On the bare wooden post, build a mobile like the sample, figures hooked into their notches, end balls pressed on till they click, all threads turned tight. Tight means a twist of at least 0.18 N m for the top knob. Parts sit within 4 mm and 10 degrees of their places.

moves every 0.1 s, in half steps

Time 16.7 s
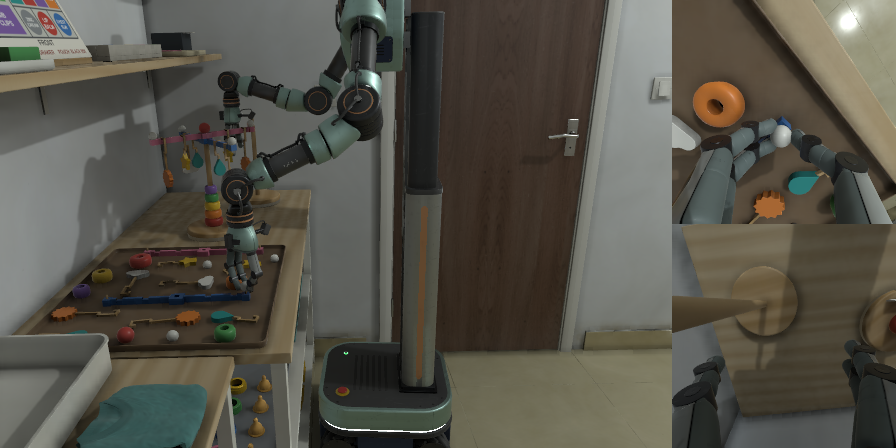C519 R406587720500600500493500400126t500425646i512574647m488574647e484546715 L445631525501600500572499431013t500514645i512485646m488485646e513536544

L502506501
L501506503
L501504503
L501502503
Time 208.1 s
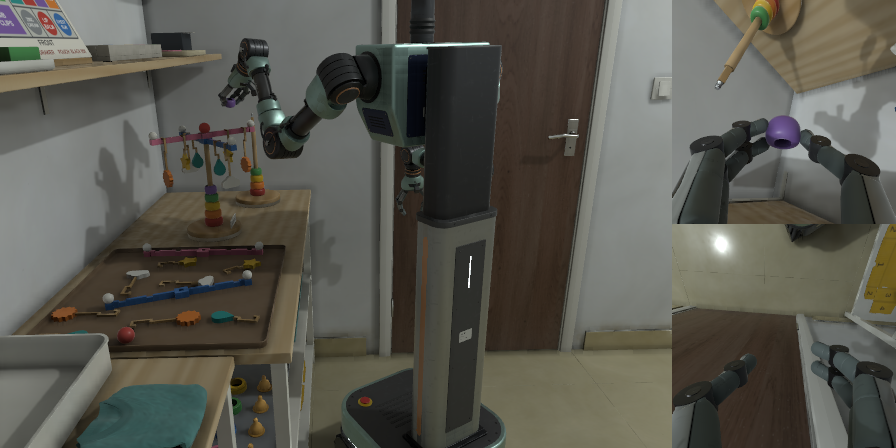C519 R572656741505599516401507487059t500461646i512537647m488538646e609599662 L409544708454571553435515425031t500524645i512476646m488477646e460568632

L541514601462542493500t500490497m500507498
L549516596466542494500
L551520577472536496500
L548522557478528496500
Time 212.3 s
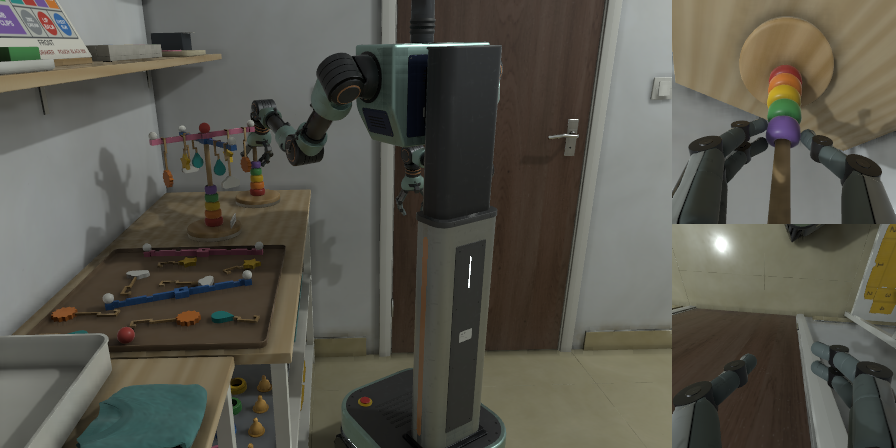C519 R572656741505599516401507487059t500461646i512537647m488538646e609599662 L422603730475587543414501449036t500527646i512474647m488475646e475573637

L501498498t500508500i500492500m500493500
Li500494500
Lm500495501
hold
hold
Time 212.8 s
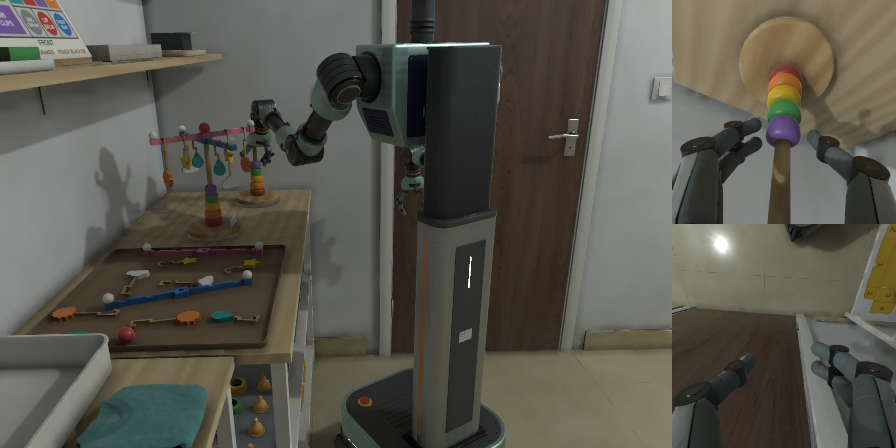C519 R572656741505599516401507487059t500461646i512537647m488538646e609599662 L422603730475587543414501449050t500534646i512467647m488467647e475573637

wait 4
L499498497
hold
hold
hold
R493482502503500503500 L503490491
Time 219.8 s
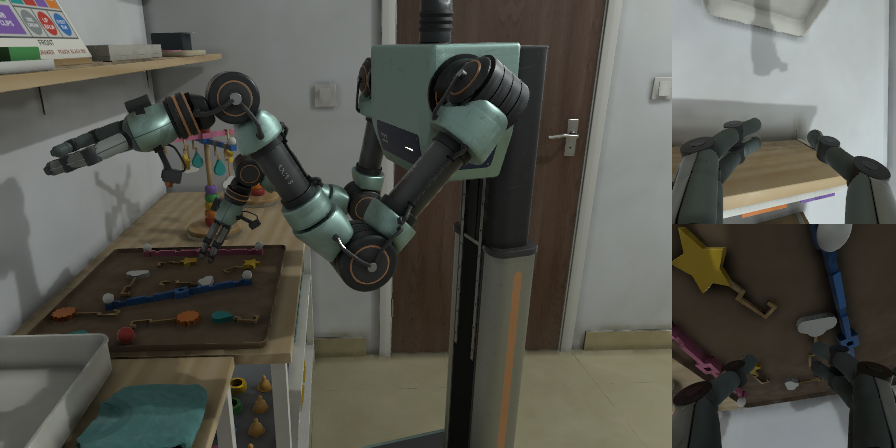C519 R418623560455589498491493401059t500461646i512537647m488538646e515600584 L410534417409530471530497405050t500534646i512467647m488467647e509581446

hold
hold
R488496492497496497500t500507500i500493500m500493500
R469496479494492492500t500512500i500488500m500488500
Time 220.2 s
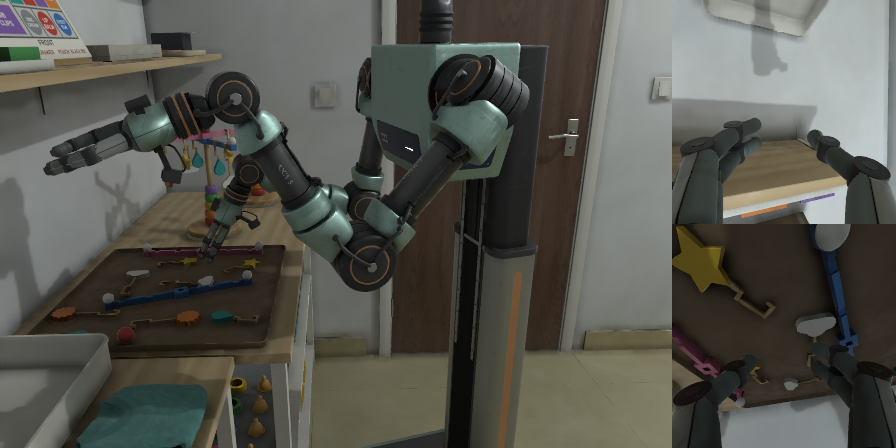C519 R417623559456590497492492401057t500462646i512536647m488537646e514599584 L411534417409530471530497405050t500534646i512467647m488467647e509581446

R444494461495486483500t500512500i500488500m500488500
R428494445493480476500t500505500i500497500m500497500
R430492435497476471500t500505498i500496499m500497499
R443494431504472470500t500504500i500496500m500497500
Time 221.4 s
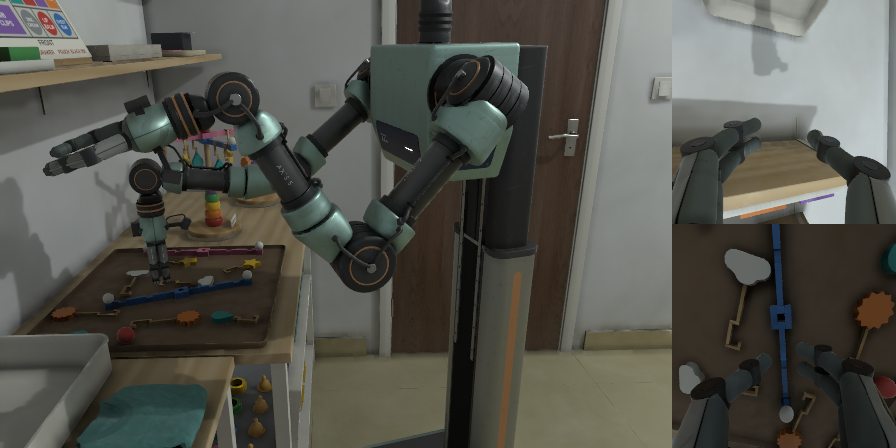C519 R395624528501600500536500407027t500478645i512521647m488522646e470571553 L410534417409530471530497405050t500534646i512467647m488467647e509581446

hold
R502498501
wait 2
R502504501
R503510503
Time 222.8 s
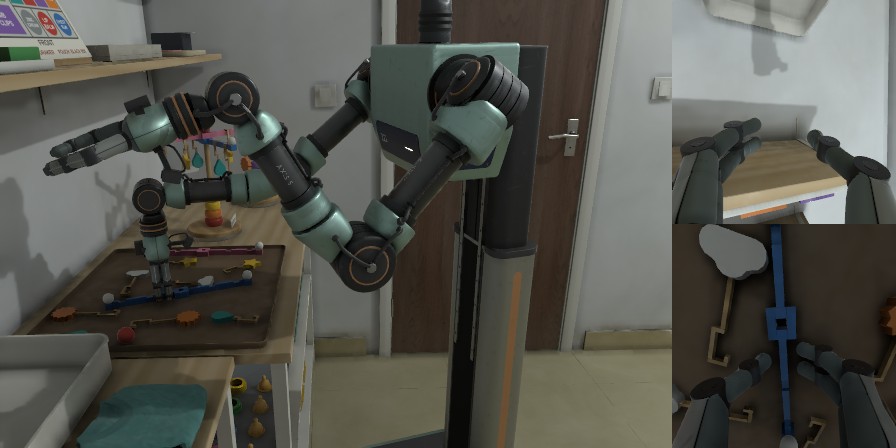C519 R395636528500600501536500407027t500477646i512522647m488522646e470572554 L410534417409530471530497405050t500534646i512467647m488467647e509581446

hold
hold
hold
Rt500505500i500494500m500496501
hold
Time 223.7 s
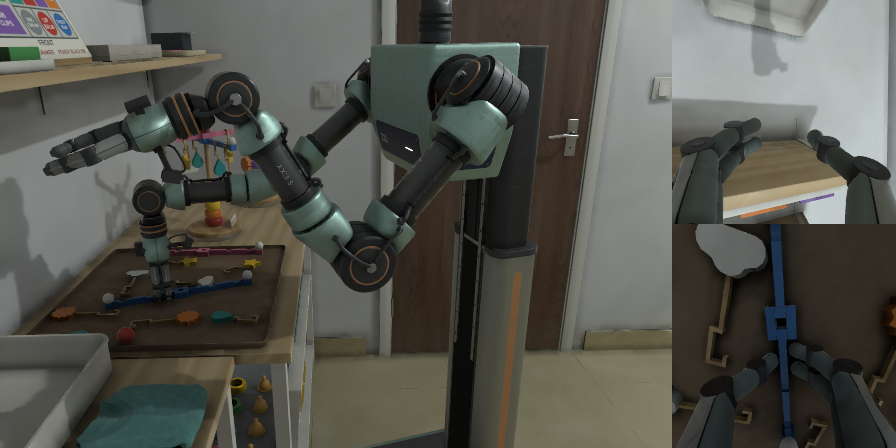C519 R395637528500600500536500407010t500486646i512512647m488514647e470571554 L410534417409530471530497405050t500534646i512467647m488467647e509581446

Rt500505500i500494500m500494500
Rt500505500i500494500m500494500
Rt500501500i500499500m500494500
Rt500502499i500497499m500498499
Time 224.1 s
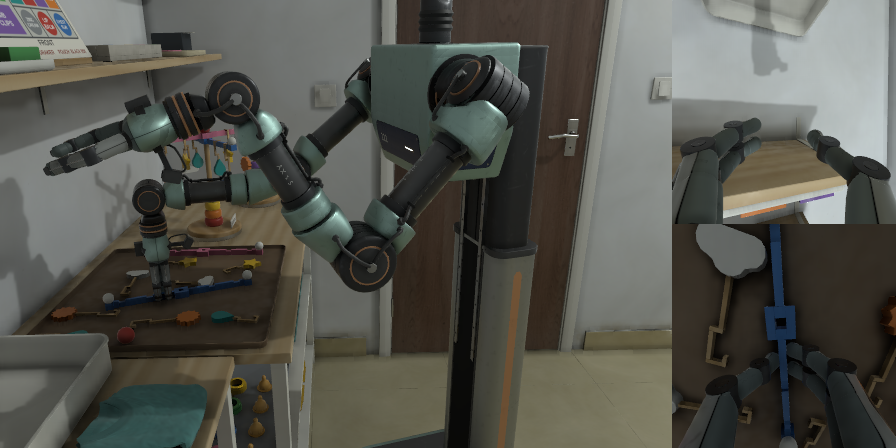C519 R395636528500600500536500407005t500487646i512510648m488510648e470571554 L411534417409530471530497405050t500534646i512467647m488467647e509581446

Rt500512494i500490495m500492496
Rt500522489i500483492m500486493
Rt500527484i500479489m500481490
Rt500526485m500481490
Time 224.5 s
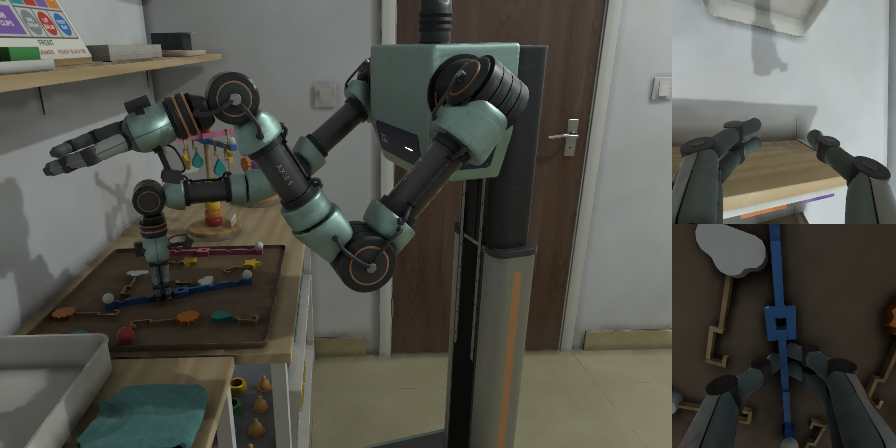C519 R395637528500600500536500407001t500490645i512509647m488509646e470571554 L410534417409530471530497405050t500534646i512467647m488467647e509581446

R504496501
R504492501i500479489
R502480501
R502466501
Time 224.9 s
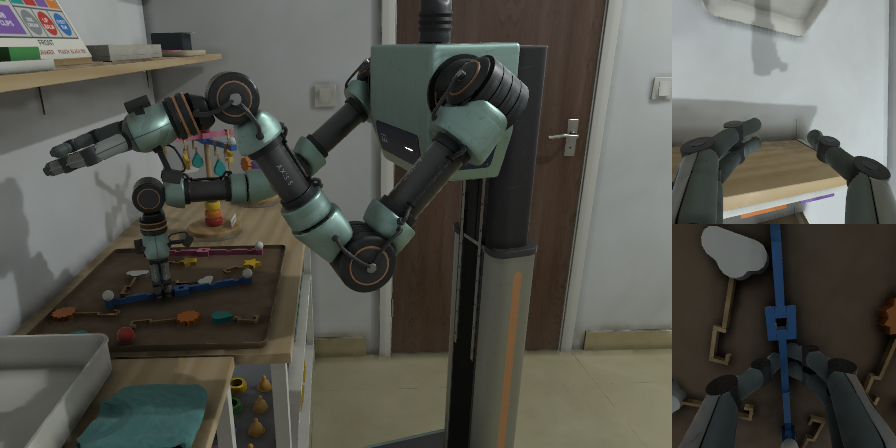C519 R395634528500600500536500407001t500490645i512509647m488509646e470572554 L410534417409530471530497405050t500534646i512467647m488467647e509581446

R502452501499500502500
R504444501
R504448501
R502460501
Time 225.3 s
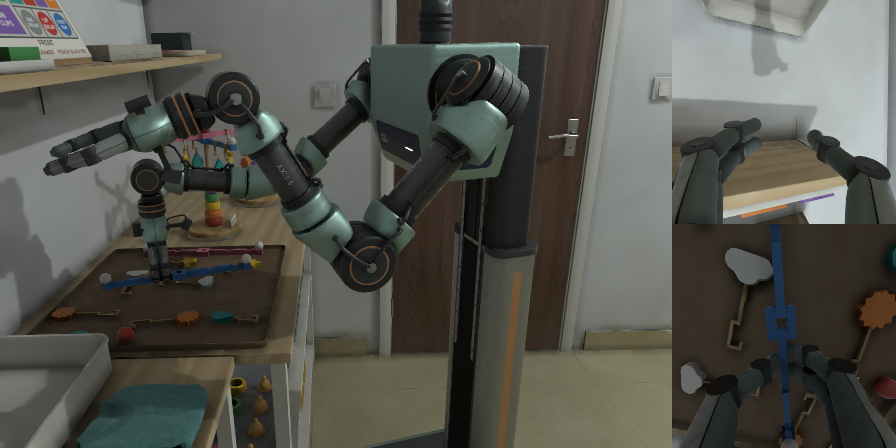C519 R395624528499600500536500407001t500490645i512509647m488509646e471572553 L411534417409530471530497405050t500534646i512467647m488467647e509581446

R502476501
hold
R502496501
hold
hold
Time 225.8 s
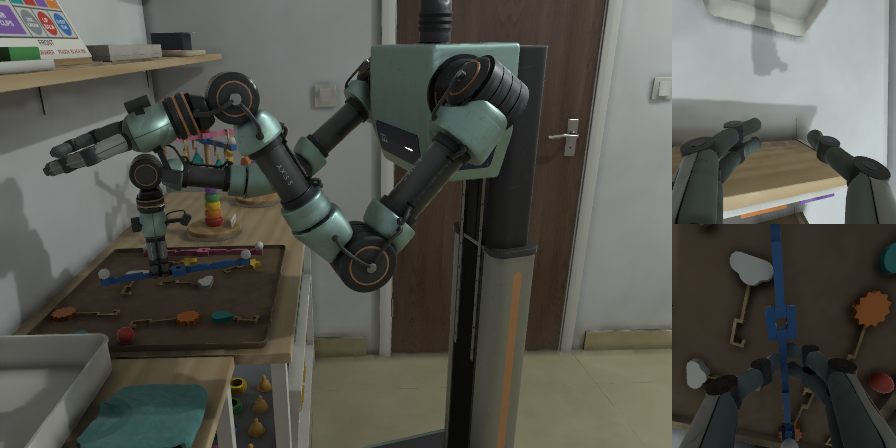C519 R395622528499600500536500407001t500490645i512509647m488509646e471572553 L410534417409530471530497405050t500534646i512467647m488467647e509581446

B499500497
B494500488
B488501475
B481502462
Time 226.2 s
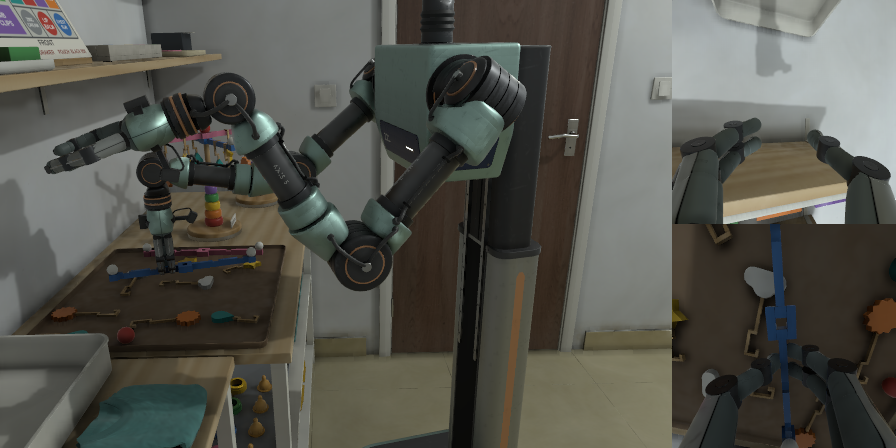C519 R398622537500600500531501405001t500490645i512509647m488509646e474572557 L408534425408530476525497403050t500534646i512467647m488467647e508581448

B476503451
B472504441
B468505433
B465505427
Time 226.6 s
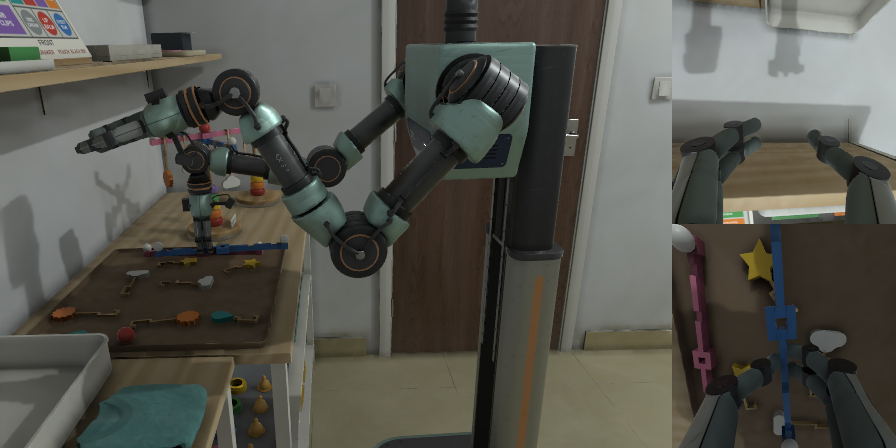C519 R416622568500600500513500401001t500490645i512509647m488509646e493572572 L406534455405530492507497400050t500534646i512467647m488467647e508581459

B464505424
B463506422
B465506426
B466505428
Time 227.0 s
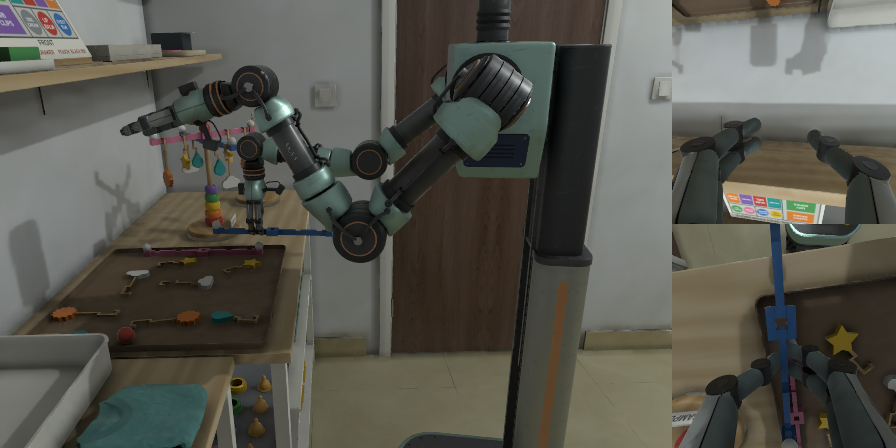C519 R442622597500600500493500400001t500490645i512509647m488509646e521572588 L409534490405530512487497401050t500534646i512467647m488467647e510581474

B470504436
B474503444
B479503454
B484502466
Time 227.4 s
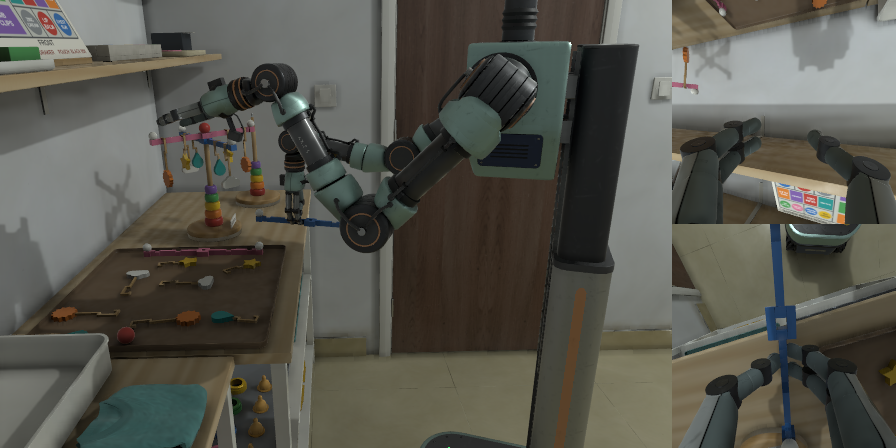C519 R470622619500600500475500403001t500490645i512509647m488509646e544572595 L418534519409530529469497405050t500534646i512467647m488467647e514581485

B490501480
Rt500524486m500480490 B497501491
B503503491
B508508482
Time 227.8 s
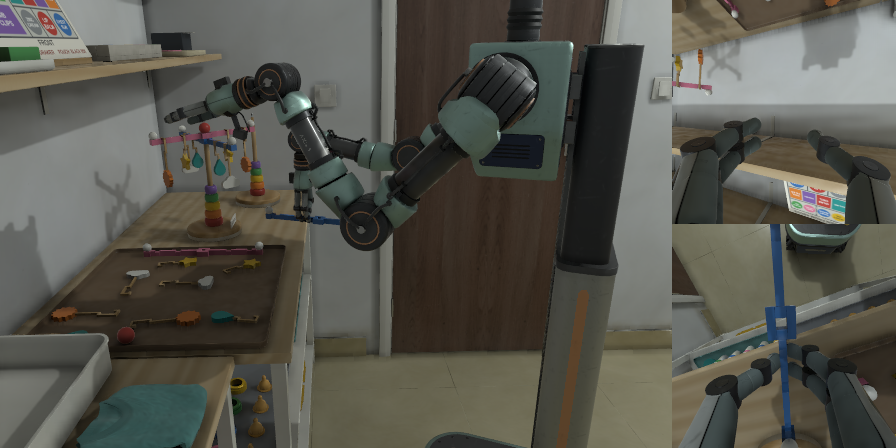C519 R474622623500600500471500404001t500490645i512509647m488509646e549571596 L419534525410530532465497406050t500534646i512467647m488467647e515581487

B513513468
B518519455
B521523445
B525526435
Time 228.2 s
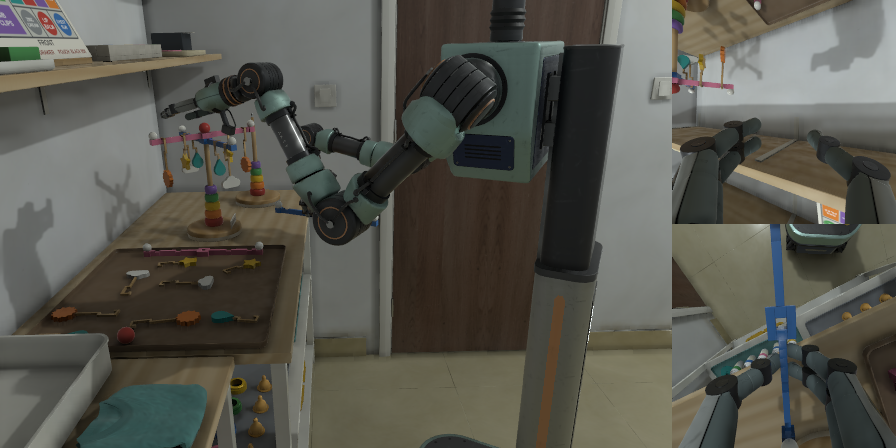C519 R480622635500600501458500409001t500490645i512509647m488509646e550572598 L411534546416530545452497412050t500534646i512467647m488467647e502581495

B528528430
B531530424
B531530424
B531530424
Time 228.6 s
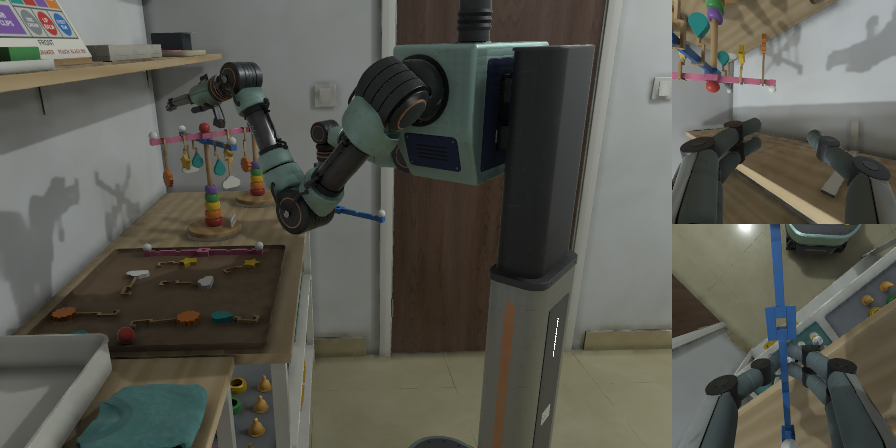C519 R492622654500600501439500421001t500490645i512509647m488509646e553572602 L404534583428530562434497425050t500534646i512467647m488467647e483581511

B529529427
B527527431
B524524439
B521521447
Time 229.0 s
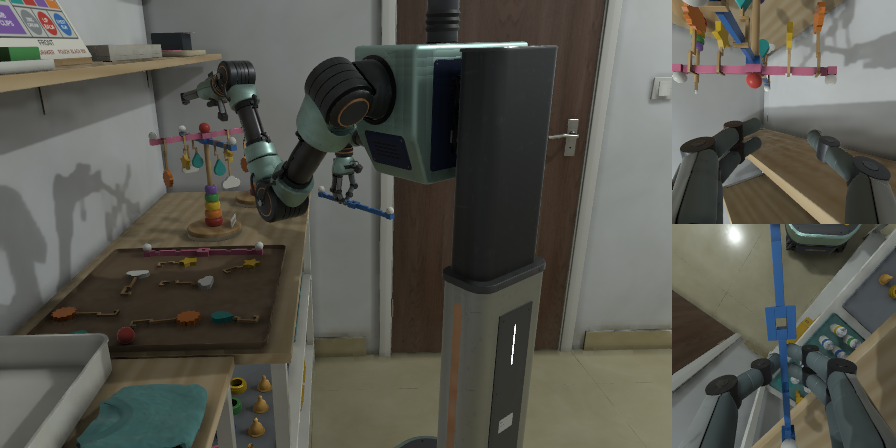C519 R506622667500600501424500435001t500490645i512509647m488509646e555572604 L406534614442530575420497439050t500534646i512467647m488467647e469581530

B516517458
B511512470
B506507483
hold
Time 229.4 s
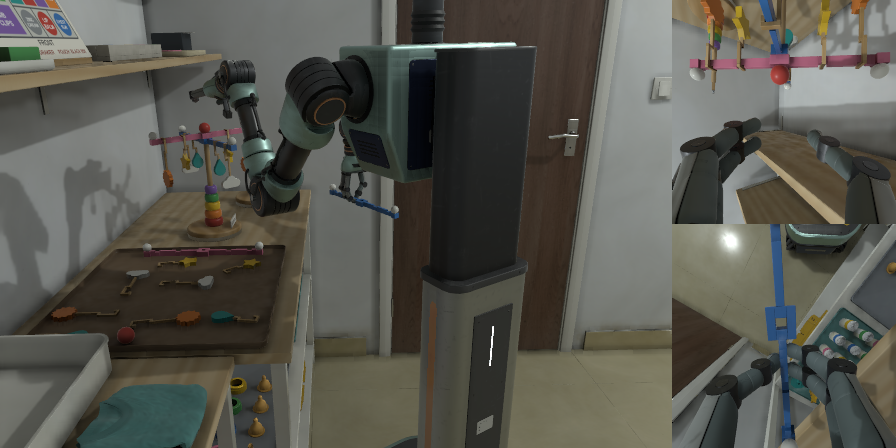C519 R512622672500600500420500441001t500490645i512509647m488509646e557572605 L409534627448530580416497446050t500534646i512467647m488467647e463581540

hold
hold
hold
hold
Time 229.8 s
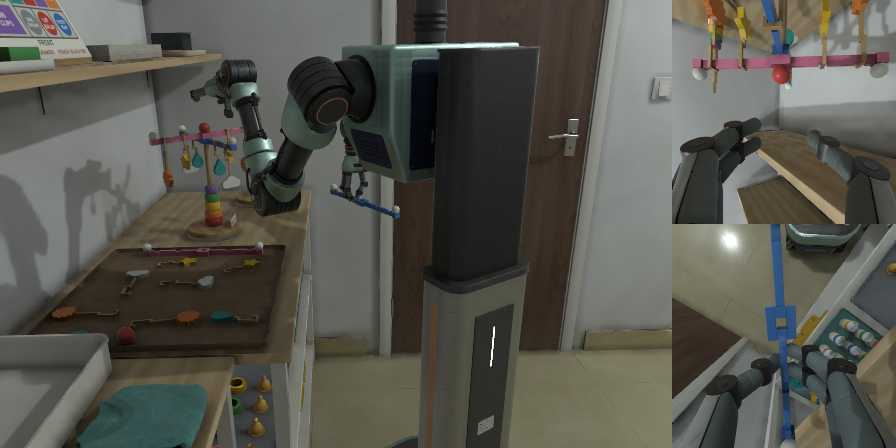C519 R512622671500600501420500440001t500490645i512509647m488509646e557572605 L409534626448530580416497446050t500534646i512467647m488467647e463581540

hold
hold
hold
hold
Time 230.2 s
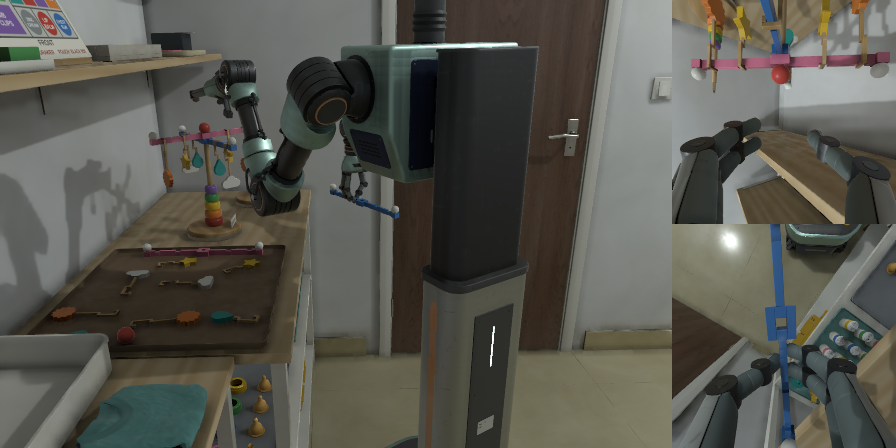C519 R512622672500600501420500440001t500490645i512509647m488509646e557572605 L409534627448530580416497446050t500534646i512467647m488467647e463581540

hold
L493512491501496490500t500507500i500493500m500493500
L484530480504488476500t500508500i500492500m500492500
L471556462509476456500
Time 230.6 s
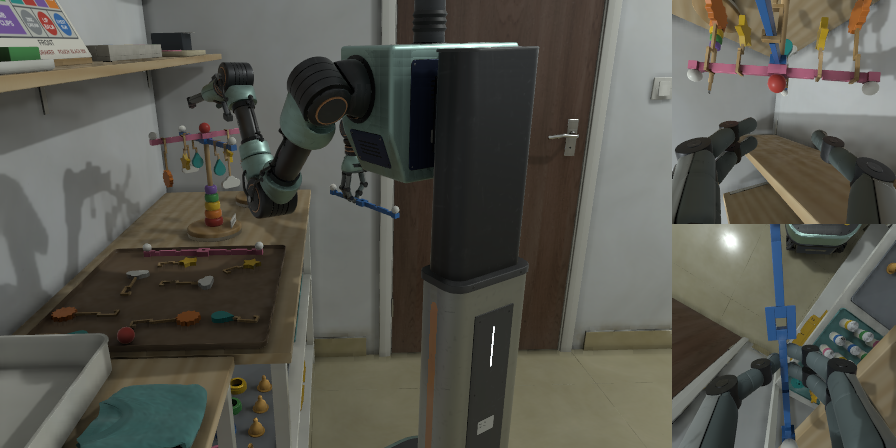C519 R512622672500600500420500440001t500490645i512509647m488509646e557572605 L407539624447535577420509441062t500540646i512461647m488461647e462581538

L459578448511466438500
L453592441510456429500
L450598436509448427500
L450600436506440428500
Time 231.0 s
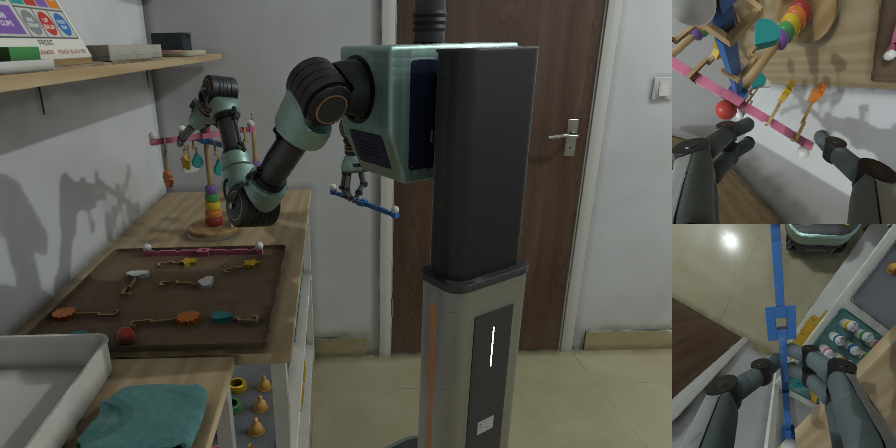C519 R512622671500600501420500440001t500490645i512509647m488509646e557572605 L396560611447557562459547422065t500542646i512460647m488460647e453583526

L450598436503436431500
L452598439502434435500
L450596438500432439500
L448598435497428442500
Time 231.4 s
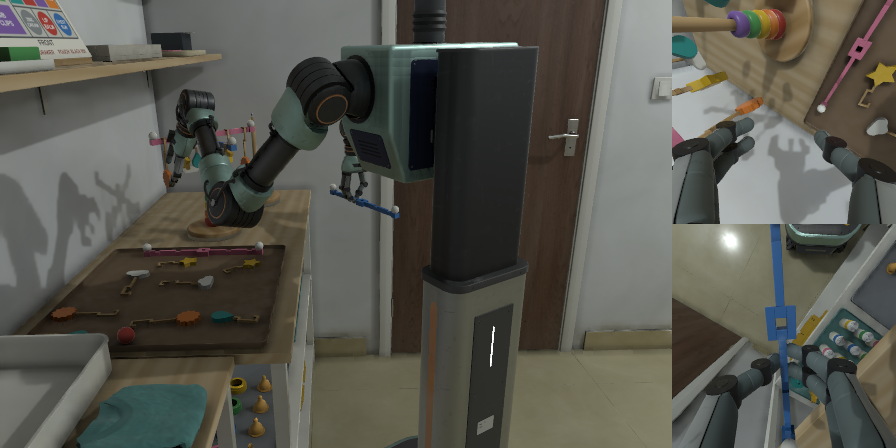C519 R512622672500600501420500441001t500490645i512509647m488509646e557572605 L385582597455581538525552418065t500542646i512460647m488460647e444581518

L449596433496426446500
L450596432494424449500
L452592430494426456500
L454594425494424458500
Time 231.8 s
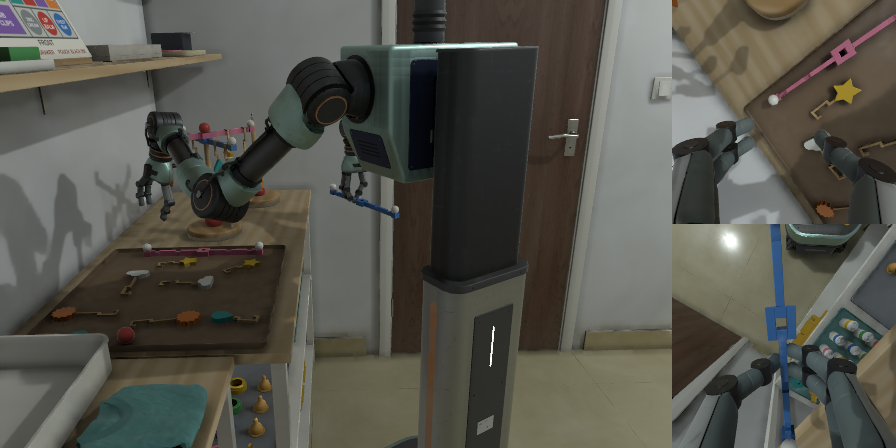C519 R512622672500600501420500441001t500490645i512509647m488509646e557572605 L375604582474596514579529446065t500542646i512460647m488460647e437576515

L458592420495422460500
L463584417495424466500
L470578417493428470500
L480558436495446479500
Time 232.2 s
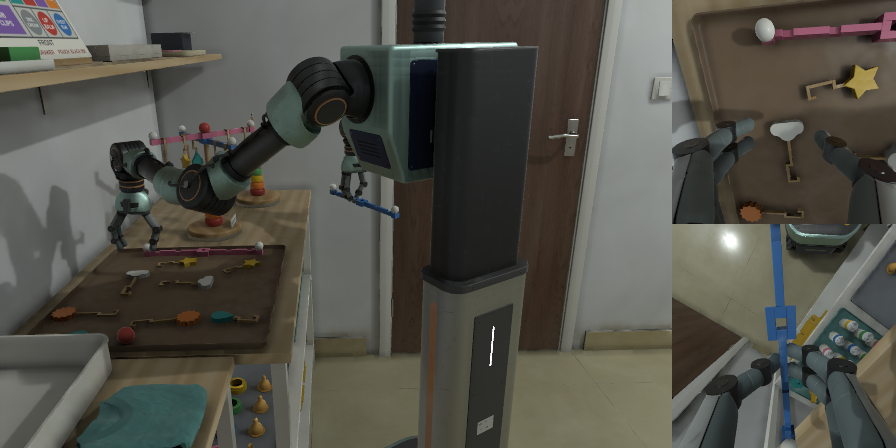C519 R512622671500600501420500440001t500490645i512509647m488509646e557572605 L367622564495600501600505495065t500542646i512460647m488460647e432570512

L490534461498468489500
L498514480499484496500
hold
hold
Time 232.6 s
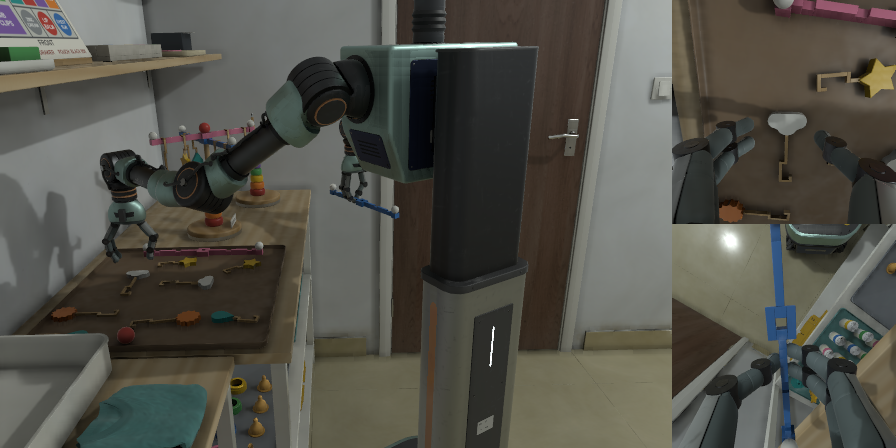C519 R512622671500600501420500440001t500490645i512509647m488509646e557572605 L367625561499600500600501506065t500542646i512460647m488460647e430569511

hold
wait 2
Rt500524487i500478489m500480489
L504496499
hold
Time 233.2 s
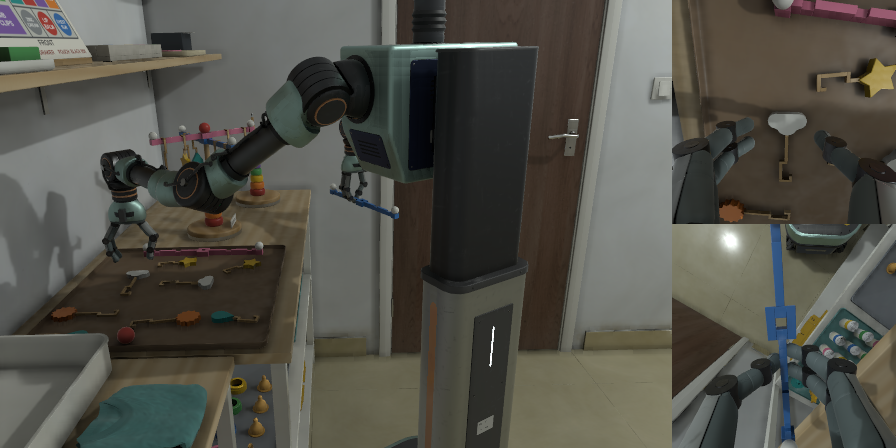C519 R512622671500600501420500441001t500490645i512509647m488509646e557572605 L367625561499600500600501506065t500542646i512460647m488460647e430569511

hold
hold
L504502499500498500500
L507508498
L509518499499496502500
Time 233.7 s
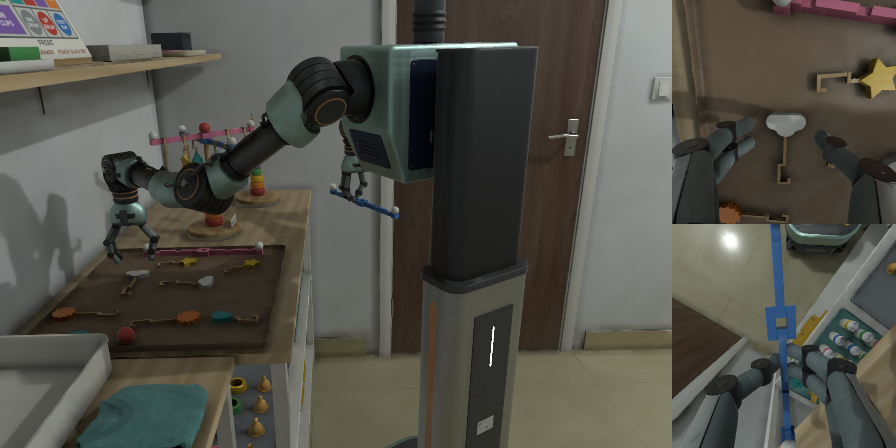C519 R512622671500600501420500440001t500490645i512509647m488509646e557572605 L367627561499600500600501507065t500542646i512460647m488460647e431569511

L507526498499494502500
L507530498
L504528499500498500500
L504526499
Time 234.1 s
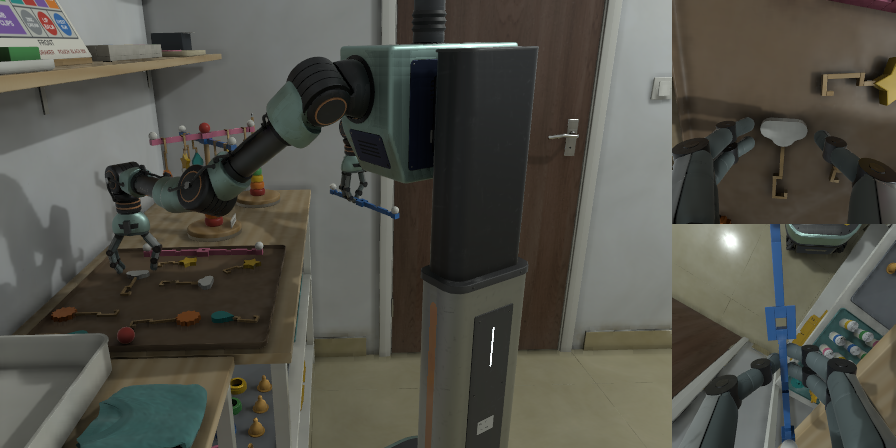C519 R512622671500600501420500440001t500490645i512509647m488509646e557572605 L368634561498600499600502510065t500542646i512460647m488460647e432571512

L503522499
L503516499
L503506499
L504500499
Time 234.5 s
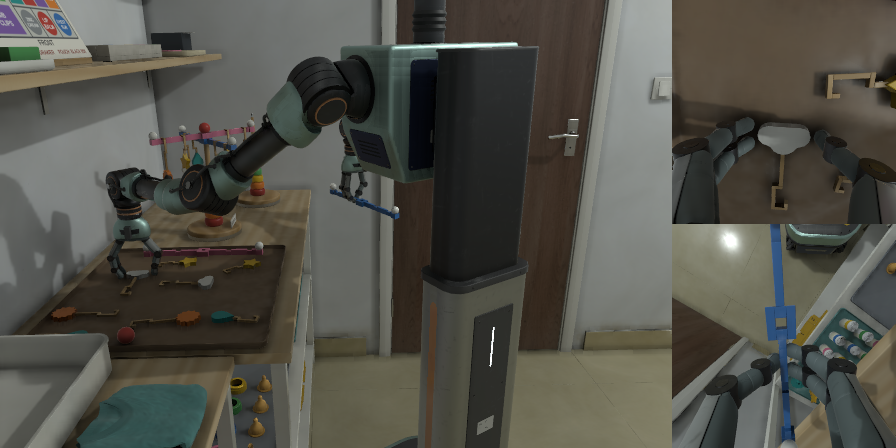C519 R512622671500600501420500440001t500490645i512509647m488509646e557572605 L368637561498600500600502510065t500542646i512460647m488460647e432571513

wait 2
Lt500496500i500504500m500504500
Lt500488500i500512500m500512500
L503500499i500512500m500512500
Lt500488500i500512500m500512500
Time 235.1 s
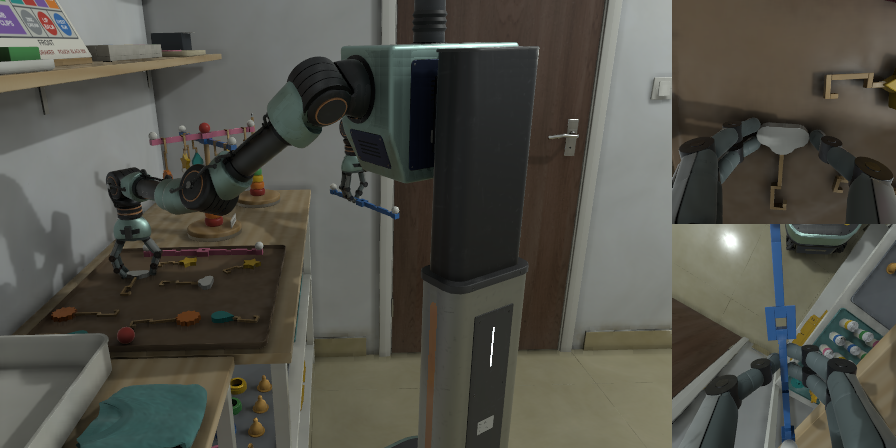C519 R512622671500600501420500441001t500490645i512509647m488509646e557572605 L368637561499600500600501510051t500536646i512468647m488468647e432571514

Lt500499499i500500499m500501499
Lt500495499i500502499m500503499
Lt500491498i500504498m500505498
Li500505499
Lm500506499
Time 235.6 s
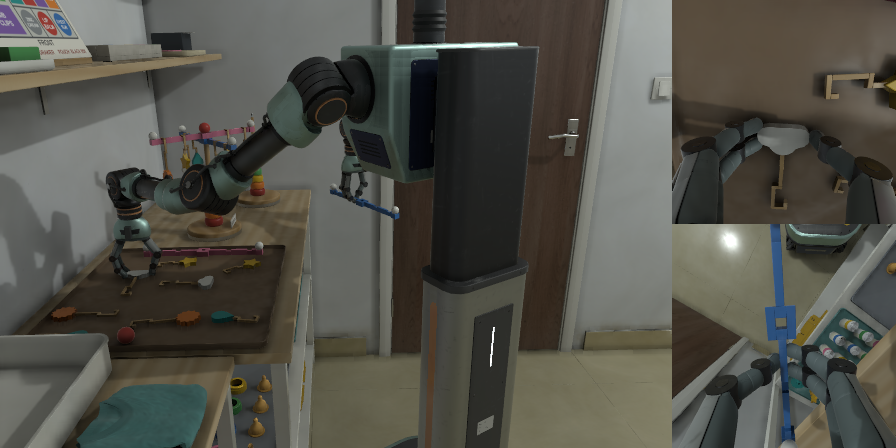C519 R512622672500600501420500441001t500490645i512509647m488509646e557572605 L368637561499600500600501510050t500535645i512469646m488469647e432571514

L503496499
L503490499
L501474498
L501458498
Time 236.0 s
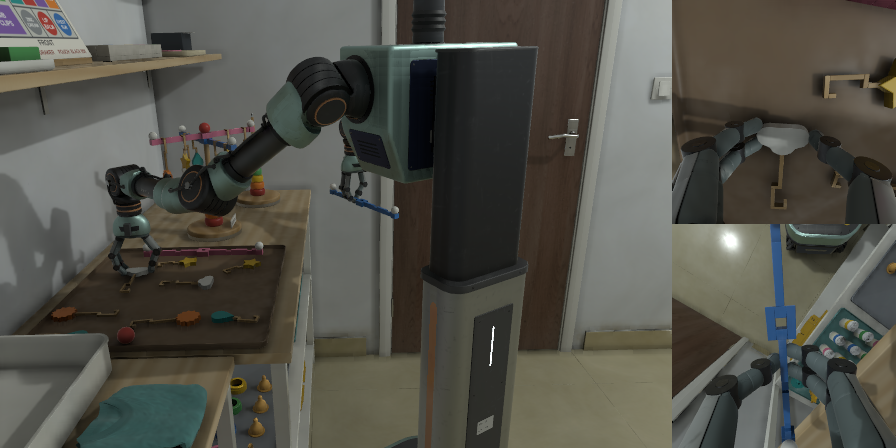C519 R512622672500600501420501441001t500490645i512509647m488509646e557572605 L368634561498600499600502510049t500535645i512469646m488468647e432571513

L503446497
L505442498
L504454499
L503468499
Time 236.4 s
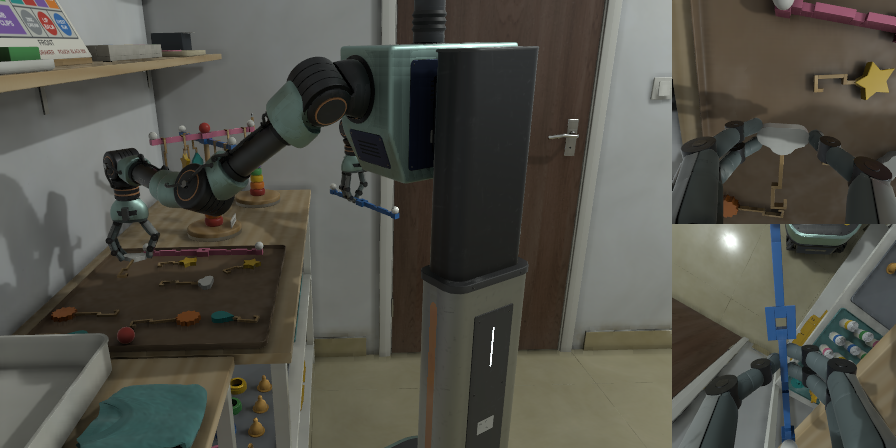C519 R512622671500600501420500441001t500490645i512509647m488509646e557572605 L368624561498600499600502510049t500535645i512469646m488468647e431570511

L503482499
hold
hold
hold
B496500500
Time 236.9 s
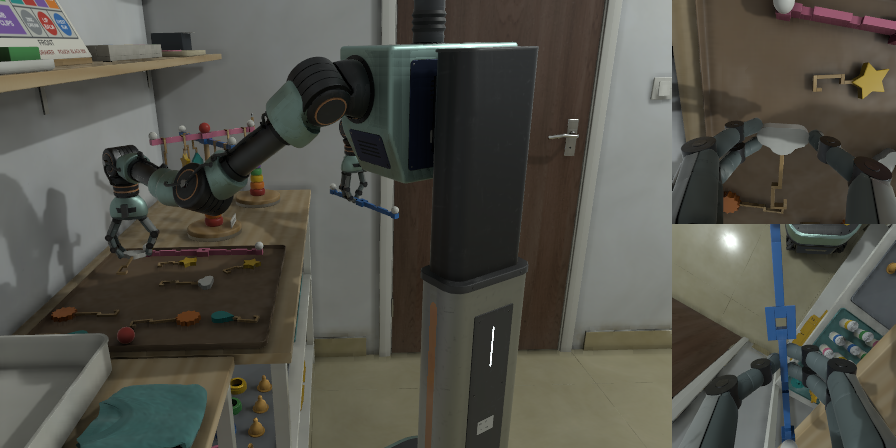C519 R512622671500600501420500441001t500490645i512509647m488509646e557572605 L368623561498600499600502510049t500535645i512469646m488468647e430570510

B484502500
B467504500
B455505499
B451505499
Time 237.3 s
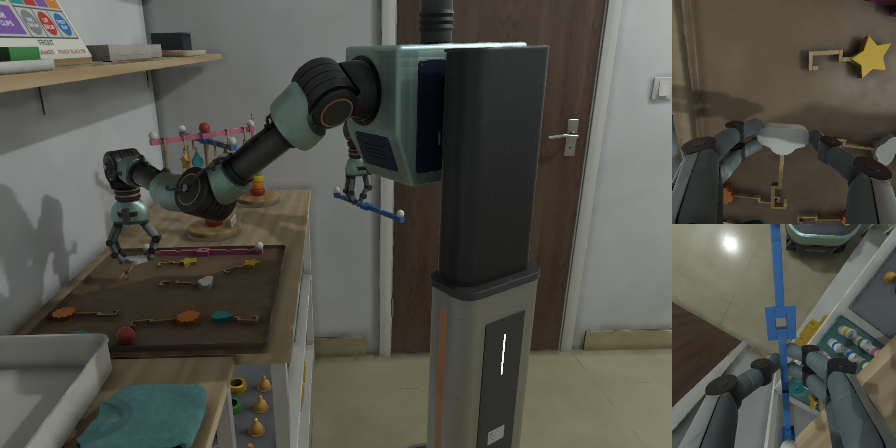C519 R517623662500600500420500441001t500490645i512509647m488509646e562572594 L372623551498600499600502510049t500535645i512469646m488468647e435570499

B455504499
B468503500
B486502500
hold
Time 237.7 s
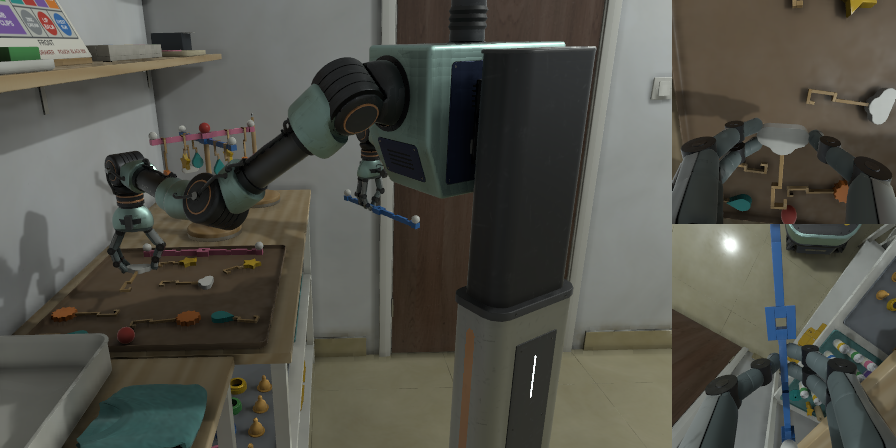C519 R524621646500600501420501441001t500490645i512509647m488509646e568571582 L380622536498600500600502510049t500535645i512469646m488468647e442569488

hold
hold
hold
hold
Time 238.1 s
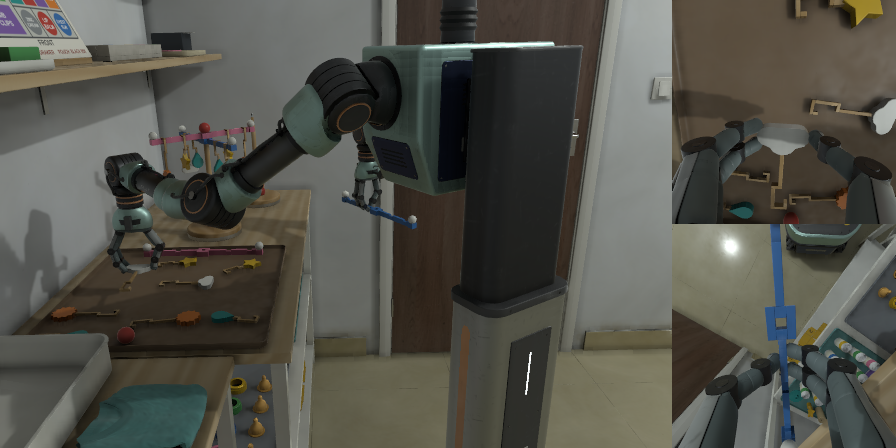C519 R523623649500600500419500441001t500490645i512509647m488509646e567572582 L378623539498600499600502509049t500535645i512469646m488468647e441570488

hold
hold
hold
hold
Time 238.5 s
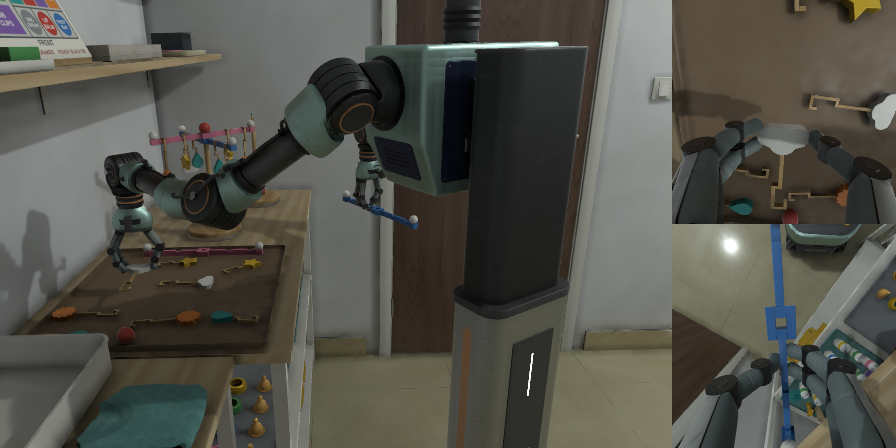C519 R523622648500600501420500441001t500490645i512509647m488509646e568572582 L378623538498600499600502510049t500535645i512469646m488468647e441569488

R496486494500506500500 L514492509503496497500
R487468489500516500500 L526486522507490492500
R471446486500530500500 L545482546512480483500
R459428484497542501500 L561480568517472476500
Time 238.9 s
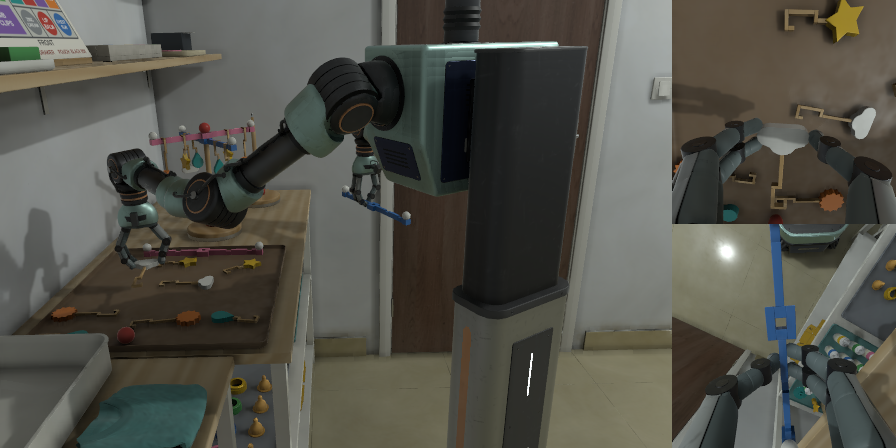C519 R519616647500600500413500451001t500490645i512509647m488509646e565570582 L384621544505600505598495517049t500535645i512469646m488468647e442569490

R449418482497552501500 L575478581519468471500
R443412480497556501500 L586480587518468466500
R445412481498558499500 L590482582516470465500
R445410481497558501500 L592486581515470463500
